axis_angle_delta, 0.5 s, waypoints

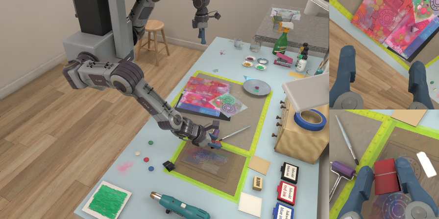R 583 -141 92, 65 44 -62, 56 -83 0, 30. L 370 322 293, 13 -4 -99, 43 -90 10, 72. Base. Camera 647 -817 832, -29 69 -66, 92 39 0

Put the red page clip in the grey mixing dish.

right position: 0.0 0.0 0.0; gripper: 0.1
left position: 0.0 0.0 0.0
base: 3.7 14.7 4.0
